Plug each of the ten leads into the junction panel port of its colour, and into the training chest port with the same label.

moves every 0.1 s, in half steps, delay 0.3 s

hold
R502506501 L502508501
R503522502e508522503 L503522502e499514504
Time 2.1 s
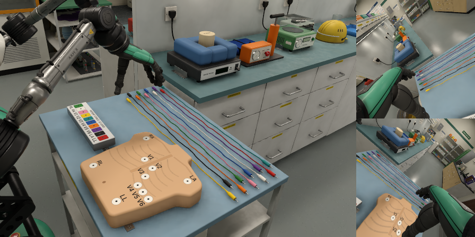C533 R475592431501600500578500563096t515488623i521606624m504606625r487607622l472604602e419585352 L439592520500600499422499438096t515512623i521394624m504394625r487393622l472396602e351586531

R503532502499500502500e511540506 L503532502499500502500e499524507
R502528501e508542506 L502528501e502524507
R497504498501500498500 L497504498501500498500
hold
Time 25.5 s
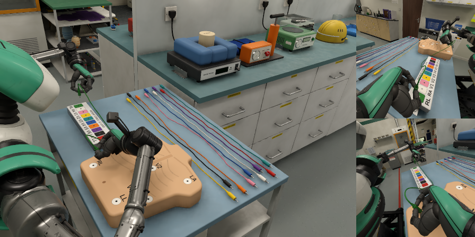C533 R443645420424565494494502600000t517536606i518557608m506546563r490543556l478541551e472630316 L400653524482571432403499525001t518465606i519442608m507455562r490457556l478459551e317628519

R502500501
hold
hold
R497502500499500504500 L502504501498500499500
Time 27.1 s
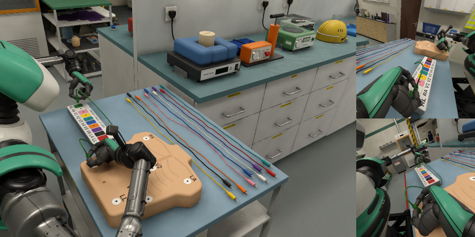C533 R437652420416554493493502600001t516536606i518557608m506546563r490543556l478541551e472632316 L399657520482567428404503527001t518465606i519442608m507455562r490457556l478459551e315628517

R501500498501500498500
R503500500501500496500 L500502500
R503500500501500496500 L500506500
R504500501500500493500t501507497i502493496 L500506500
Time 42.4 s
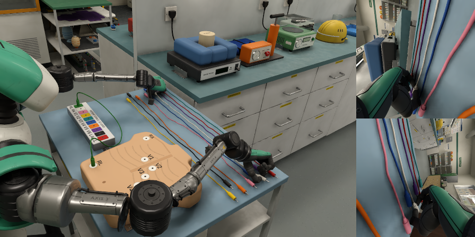C533 R579673425546579460565500576001t517535606i518558607m507543570r491540563l479539556e490632359 L478674572471574561410501457000t517464606i518441607m507457569r490460561l479460556e386632521

R496486502503498507500 L500488497493502500500
R492466504505496513500m500500497r499501498l500501498 L500468493486504500500m500500497l500499498
R489450505507494515500t502511494i502490495 L500452490481506496500t502489494i502511495m500499498r499499499
R484450508507492517500t501507496i501494497m500501498r500501498 L496448485479506495500t502493497i502507497m500499498
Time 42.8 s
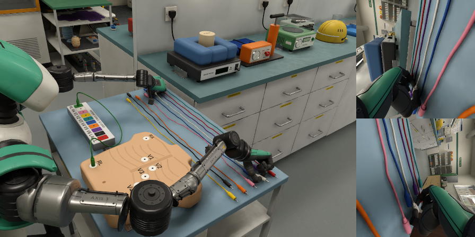C533 R579672425546580460565500576001t517535606i518558607m507543566r491540559l479540553e490632359 L478674572471574561410500457000t517464606i518441607m507456566r490459558l479460553e386632521

R473452513508492520500t501505497i501495498r500501499l500501499 L488452479478506496500t501495497i501506497m500499499r500499499l500499499
R462452519511492523500m500501499 L477454474475508497500r500499499e469478512
R446452528510492524500r500502499 L464458464472508495500t501494497e456480517
R433454531510492527500 L451458458472508495500t501492496i501507497r500499500
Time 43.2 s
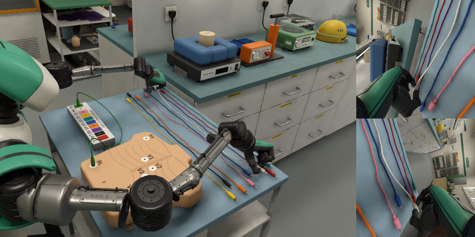C533 R575662427536588467561505579001t517535606i518558607m507544563r490541557l479541552e490628360 L477663568476584549408496461001t517464607i519442608m507455563r490458557l478459551e383628523

R424456534510490527500t501506496i501495497 L447458454469508495500t502490495i502508496
R424456534511490525500t501508496i501494497r499501500e498482499 L445460453469508495500t502489494i502509495
R424458534512490528500t501509495i501493496 L446462452469508495500t502488493i502510494
R424460534512490528500t502511494i502491495 L443464452468508497500t502487492i502512493
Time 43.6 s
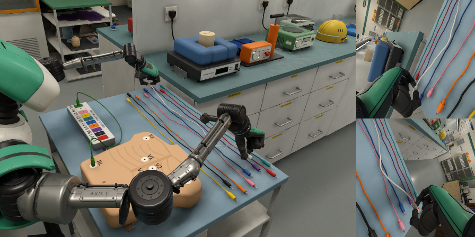C533 R563654433522594476555508583001t517535606i519558608m507545563r490543556l478542551e490625360 L470656560481592534406493468001t517465606i518442608m507455563r490457556l478458551e375625525

R422462533512490528500t502512494i502490495 L442466454466508496500
R422464530511490530500t502513493i502489494 L441466452466508496500t502487493
R422470530511490530500 L436468452466508496500e444496502
R422476530512490528500t502514492i502488493 L433472452466508496500
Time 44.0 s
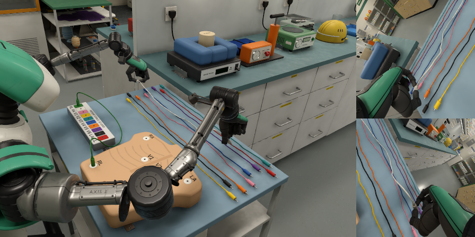C533 R545645441505599485546511588001t518535606i519558607m507545563r490543556l478542551e490622361 L458648549487598514403490476000t517464606i522442608m507455563r490457556l478458551e364625528

R423482526512490528500 L431476453466510496500
R422490523512490531500 L429480454466510496500
R424496520512490531500e502512494 L425484456466508496500
R427502516511490530500 L423488457466508496500
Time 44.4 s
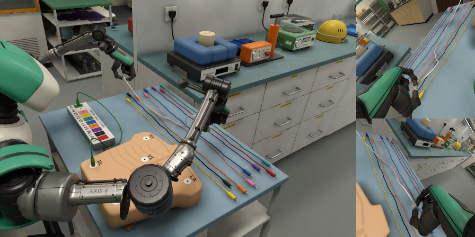C533 R525639449482598495536512593001t518535606i518558607m507545563r490543556l478542551e490623362 L443640537491599488402490486000t516463606i524443608m507455563r490457556l478458551e348625528

R425504515512490528500 L423490457466510496500t504488494i498512492
R425508515513490529500t501512493i502490494 L423490457466510496500
R428512515513490529500t501513493i502489494 L420492457466510496500
R429512513512490528500t501514492i502488493 L420496457466508496500
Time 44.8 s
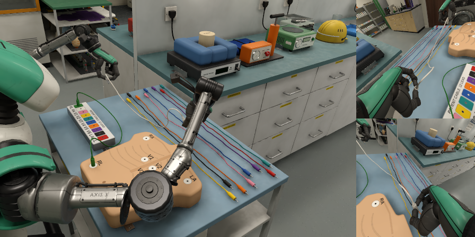C533 R508638454462592501526510596001t518535606i519558607m507545563r490543556l478542551e490627360 L427637526494594465401492495000t517463606i524443608m507455563r490457556l478458551e332627525

R436514511512490528500t502514492 L423500457466508496500
R444518509512492528500 L429510459468510497500t504488493i497513491
R454524506510492524500 L446536469472508497500e450494464
R460528504508492520500t501510495i501491496 L467560481475506497500e467500474
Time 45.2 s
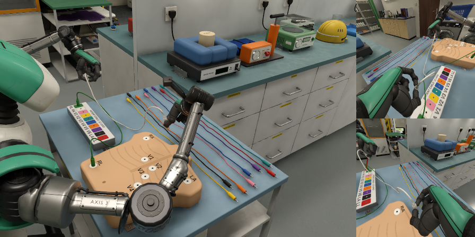C533 R492641457443582505517505598001t517535606i518558608m507545563r490543556l478542551e489634358 L410635516495583444400496502000t517463606i525443608m507455563r490457556l478458551e315625517

R466526503506494516500t501507497i501495498r500500499 L487570493480506498500t502488493i502510494
R469522502505496513500 L500570503486504500500t500492495i501505497r500499499
R469520502503498510500 L507560507491502499500t500490495i501507497
R469518502503498507500 L510548507496502499500t499489494i502509495
